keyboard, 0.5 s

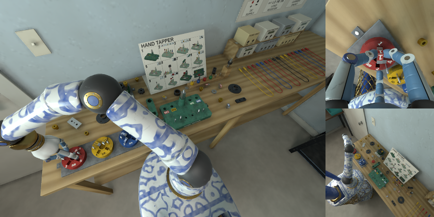R -434 614 187, 6 100 6, 73 -9 68, 39, tips 0 -12 146, 11 8 147, -49 28 147. Base. Head -22 55. Camera 676, 0 82 57, 100 0 0

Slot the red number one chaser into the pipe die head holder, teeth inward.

> d1 f4 w1 x15
